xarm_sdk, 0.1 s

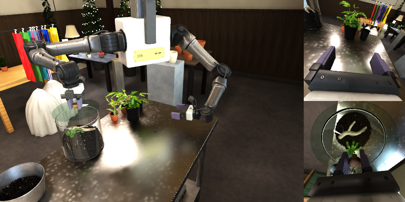R 298 -490 258, 0 0 -100, 41 91 0, 29. L 344 43 101, -75 -65 -9, -66 75 0, 94. Base. Camera 1207 -523 711, -80 38 -47, 44 90 -2
right.set_servo_cartesian([298.1, -490.0, 257.7, 179.9, 0.0, 155.7])
right.set_gripper_position(264)
left.set_servo_cartesian([344.2, 43.2, 100.5, 178.5, -84.7, -137.5])
left.set_gripper_position(850)
base.move(0.0, 0.0, 0.0)

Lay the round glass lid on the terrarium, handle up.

right.set_servo_cartesian([298.5, -490.3, 259.3, 179.9, 0.0, 155.7])
right.set_gripper_position(217)
left.set_servo_cartesian([344.1, 43.0, 100.4, 178.7, -84.7, -137.7])
